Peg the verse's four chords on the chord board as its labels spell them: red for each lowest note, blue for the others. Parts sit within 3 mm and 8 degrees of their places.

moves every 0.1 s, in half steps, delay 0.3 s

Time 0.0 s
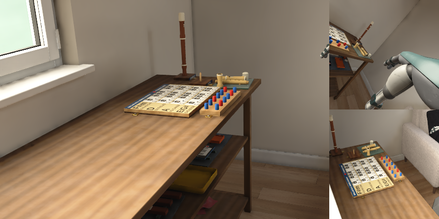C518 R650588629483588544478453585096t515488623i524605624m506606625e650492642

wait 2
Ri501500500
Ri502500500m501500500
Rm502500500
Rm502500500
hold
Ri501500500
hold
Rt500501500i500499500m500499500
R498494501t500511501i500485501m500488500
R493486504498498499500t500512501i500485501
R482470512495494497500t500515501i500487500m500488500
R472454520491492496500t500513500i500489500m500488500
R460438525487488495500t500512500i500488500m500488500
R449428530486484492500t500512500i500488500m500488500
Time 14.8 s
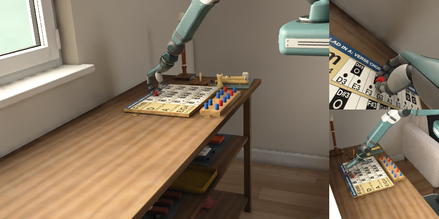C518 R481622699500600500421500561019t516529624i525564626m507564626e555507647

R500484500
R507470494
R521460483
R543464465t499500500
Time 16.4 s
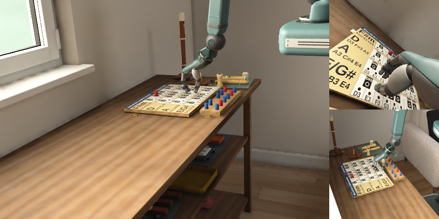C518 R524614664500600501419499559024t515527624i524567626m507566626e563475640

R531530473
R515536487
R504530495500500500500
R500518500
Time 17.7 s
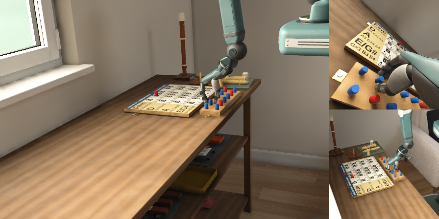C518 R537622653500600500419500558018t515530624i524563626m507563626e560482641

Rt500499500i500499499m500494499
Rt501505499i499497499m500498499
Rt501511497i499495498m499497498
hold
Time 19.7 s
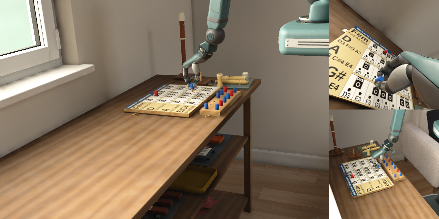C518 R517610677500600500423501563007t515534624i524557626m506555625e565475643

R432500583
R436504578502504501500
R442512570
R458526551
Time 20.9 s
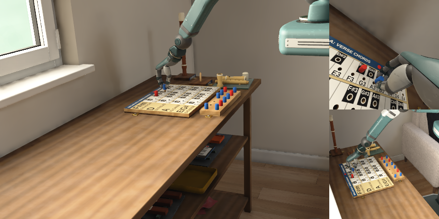C518 R490618709501600500425500566006t515534624i525557626m507555625e560502652

hold
R500500500
R500502500
R498506499
R498510499
R500512500
R500512500
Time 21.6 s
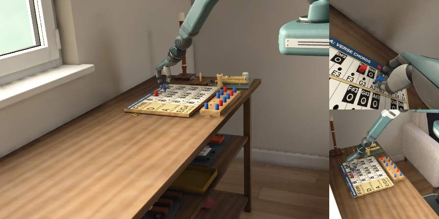C518 R490618709500600500425500566006t515534624i525557626m507555625e560502652

R500510500
R500510500
R500510500t503513496i497490496m500496498
R500508500
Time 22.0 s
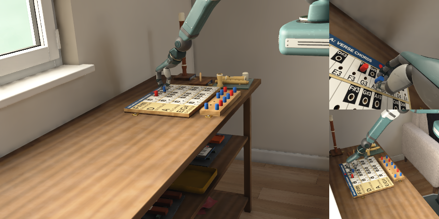C518 R490621709500600500425500566006t515534624i525557626m507555625e560505652

hold
hold
Rt502508498i499494498m500498499
Rt500501500i500499500m500499500
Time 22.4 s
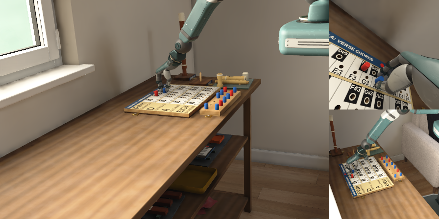C518 R490622709500600500425500566006t515534624i524557626m507555625e560506652

Rt500498500i500502500m500502500
Rt500496500i500504500m500504500
Rt500493500i501510500m500511500
Rt501492500i499510499m500512500
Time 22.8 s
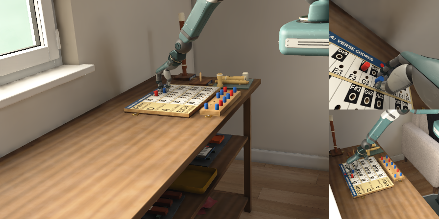C518 R490622709500600500425500566009t514532625i524558626m507555625e560506652

Rt501497500i499506499m500508500
Ri499501499m500502500
R500496500t500502500i500499500
R500486500
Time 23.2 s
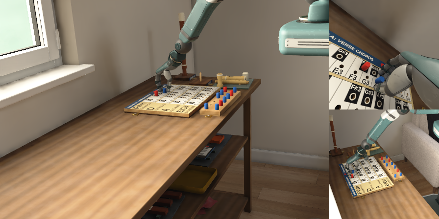C518 R490623709500600500425500566025t515526625i524567626m507566625e559506652

R505474498
R517462488500502500500
R535462472
R558474452
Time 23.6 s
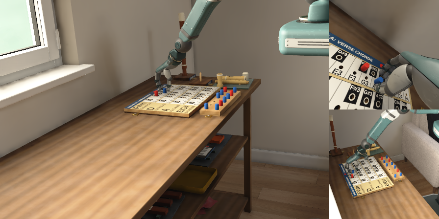C518 R490620708500600500425500566024t515527625i524567625m507566625e560503652

R576490438
R584498434500502500500
R587500433
R588500431498502499500
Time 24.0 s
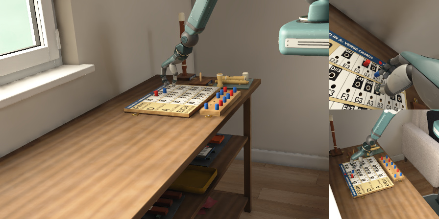C518 R499614701500600500425500567024t515527625i524567625m507566625e562493650

R588500431
R586502430
R586502430498502499500
R585500432
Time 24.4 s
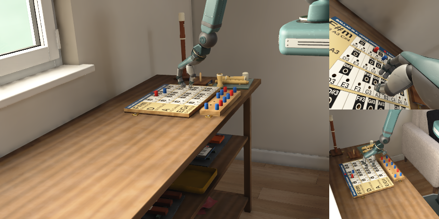C518 R517614687499600500426499568024t515527625i524567625m507566625e565481648

R584500434498502499500
R581502437
R574506442498502499500
R563510452500502500500
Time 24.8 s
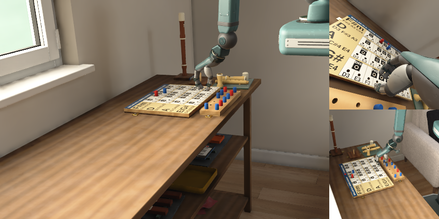C518 R537614671499600500428499569024t515527625i524567625m507566625e569474647

R549520461
R531530477
R513534491
R504528497498500499500
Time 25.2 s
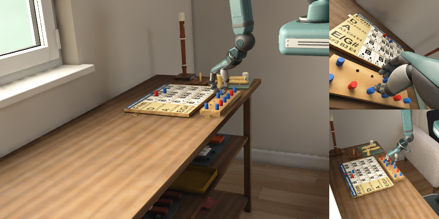C518 R550615662499600501428499570024t515527625i524567625m507566625e569474647

R500520500
hold
R500502500500500500500
hold
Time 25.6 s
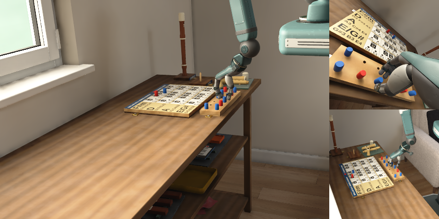C518 R553622659500600500429500570024t515527625i524567625m507566625e567481650

hold
Rt500506500i500495500m500495500
hold
Ri500495500m500495500
Rt500505500i500495500m500495500
Rt500505500i500495500m500495500
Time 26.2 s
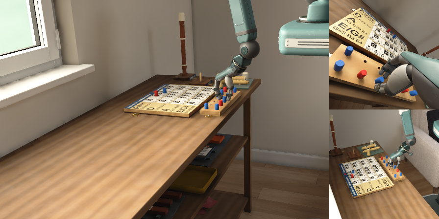C518 R552622659500600500429500570019t515530625i524564626m507564625e567482650

Rt500505500i500494500m500495500
Rt500503499i500498499m500499499
Rt501508497i499497498m499498498
Rt501514495i499495498m499496497
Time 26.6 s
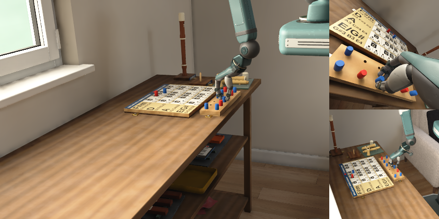C518 R552622659500600500429500570010t515534625i524559626m507559626e567482650

Rt501515495i498494498m499494498
R500498500t501513496i498493498
R500490500i498492497m500495498
R500478500
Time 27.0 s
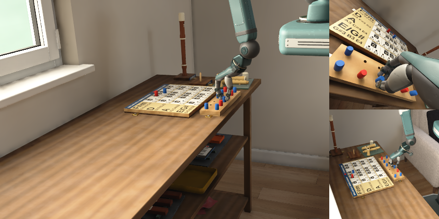C518 R553622659500600500429500570007t515536624i524559626m506558625e567482650

R500464500
R494454508
R480450524
R463458545500502500500
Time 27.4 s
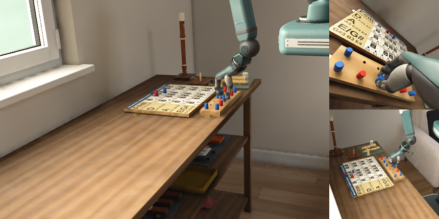C518 R553619659500600500429500570007t515536624i524559625m506557625e568478649

R447474566
R435488577500502500500
R428496586500502500500
R428500587500502500500
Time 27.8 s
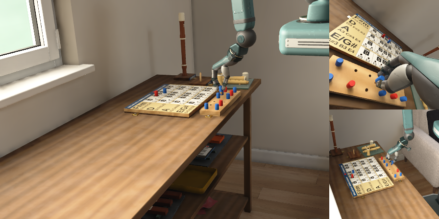C518 R547610666500600500429500571007t515536624i524559625m506557625e572469646

R428500587500502500500
R427498589
R427498589502502501500
R428500587
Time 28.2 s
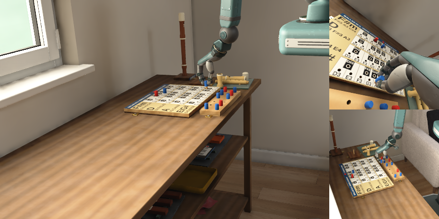C518 R534610681500600500430500571007t515536624i524559625m506557625e572471648

R428500587501502503500
R428500587
R428498587
R428502586500502500500
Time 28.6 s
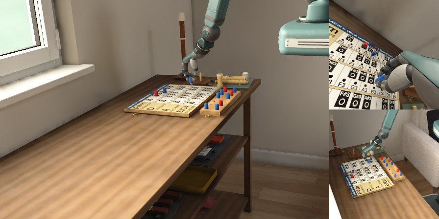C518 R519609699501600500431501572007t515536624i524559625m506557625e570479651

R433506581
R442516570
R458530551
R476538531
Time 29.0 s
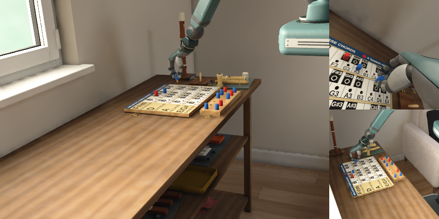C518 R502610720501600499432501573007t515536624i524559625m506557625e566497656

R490534513
R498524504
R500512500
R500504500502500501500
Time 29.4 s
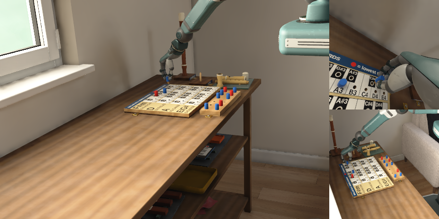C518 R494616729501600499432501573007t515536624i524559625m506557625e565512658

R500500500
hold
hold
R502502496
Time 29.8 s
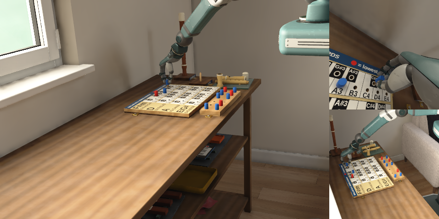C518 R494618729500600500432500573007t515536624i524559625m506557625e565513658

R502504496
R502508496
R501512498
R500512500
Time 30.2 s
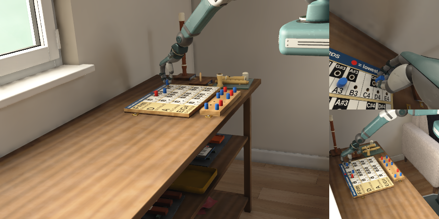C518 R494618729500600500432500573007t515536624i524559625m506557625e565513658

R500512500
R500512500
R500510500
R500508500
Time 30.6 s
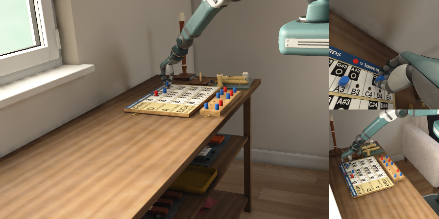C518 R494620728500600500432500573007t515536624i524559625m506557625e565515658

hold
hold
Rt502511496m500497499
Rt501505499i499497499m500499500
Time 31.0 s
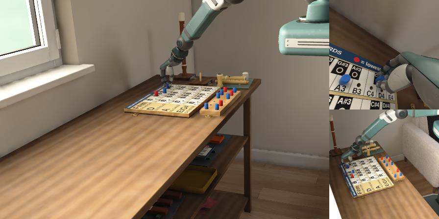C518 R494622728500600500432500573007t515536624i524559625m506557625e565517658

Rt500499500i500501500m500501500
Rt500497500i500503500m500503500
Rt500496500i500504500m500505500
Rt500492500i500507500m500508500
Rt500494500i500505500
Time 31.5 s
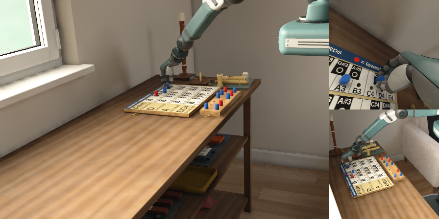C518 R494622728500600500432500573010t515534625i524561626m506558625e565517658

hold
hold
R500490500
R500478500i500499500
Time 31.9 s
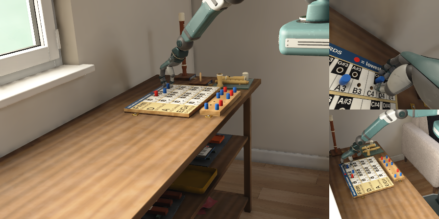C518 R494622728500600500432500573023t515528624i524567625m506566625e565517658

R508468488
R518462471
R535468446500498500500
R549482424
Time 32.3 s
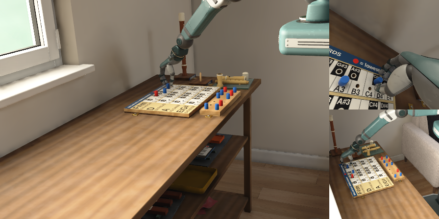C518 R494620728500600500432500573024t515527624i524567625m506566625e565515658

R561494409500496500500
R563498404498496499500
R562500401498496499500
R561502403498496499500
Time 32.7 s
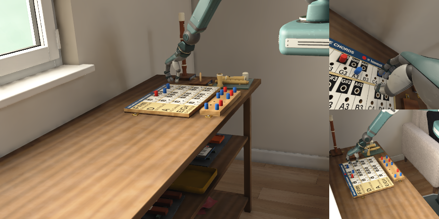C518 R503614716499600500431499573024t515527624i524566625m506566625e565498656

R563502404499494497500
R563502404499494497500
R562502401498494499500
R562502401498494499500
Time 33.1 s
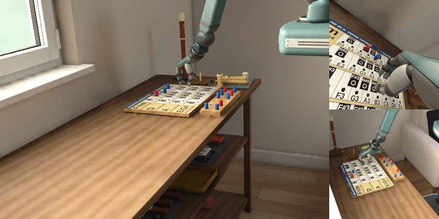C518 R518614694499600501429499570024t515527624i524566625m506566625e567481650

R561500403498494499500
R561500403498494499500
R560502407498492499500
R558502410500492500500
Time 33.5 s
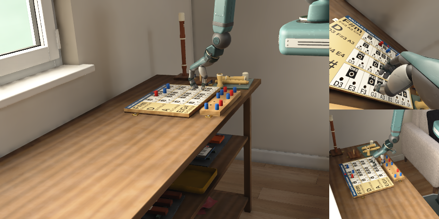C518 R529614676500600501426499567024t515527624i524566625m506566625e567476647

R549506419500492500500
R543512432498492499500
R529524452
R517534473
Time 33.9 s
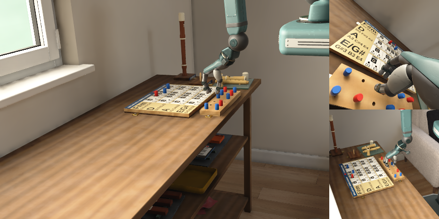C518 R542614657499600501423499563024t515527624i524566625m506566625e566474643

R506534487500498500500
R500526496
R499514497
R500506500
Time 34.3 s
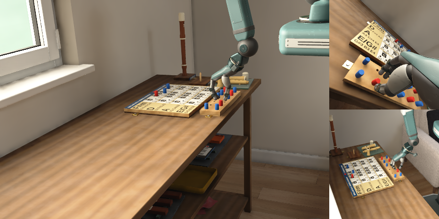C518 R548620648500600500421500561024t515527624i524566625m506566625e562479642

hold
hold
Rt500503500i500497500m500499500
Rt500505500i500495500m500496500
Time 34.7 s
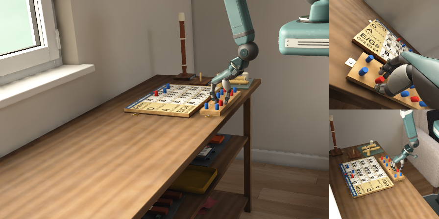C518 R547622648500600500420500560024t515527624i524566625m506566625e560483643

Ri500495500
Rt500505500i500495500m500496500
Rt500504500i500495500m500496500
Rt500504500i500494500m500496500
Rt500499500i500499500m500496501
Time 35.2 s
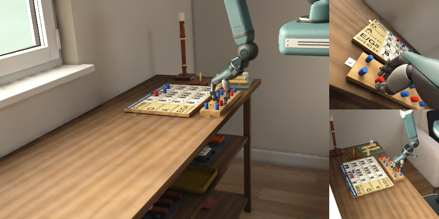C518 R547622648500600500420500560014t515532624i524561626m506562625e560483643

Rm500496500
Rm500495500
Rm500495500
Rt501504499i499497499m500500499
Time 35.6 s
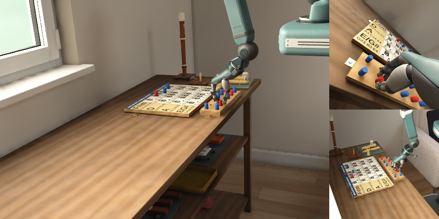C518 R547622648500600500420500560011t514532625i524559626m506558626e560483643

Rt501509498i499495499m500499499
Ri499496499
R500494500t501509498i499496499m500497499
R500486500t501509498i499494498m500496498
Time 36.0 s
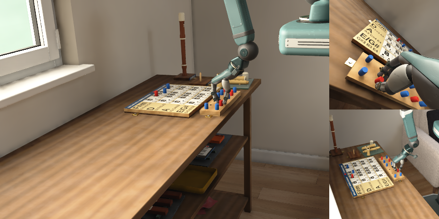C518 R547622648500600500420500560010t515532625i524558626m506556625e560483643

R500476500
R500464500
R488454506
R473452511500498500500
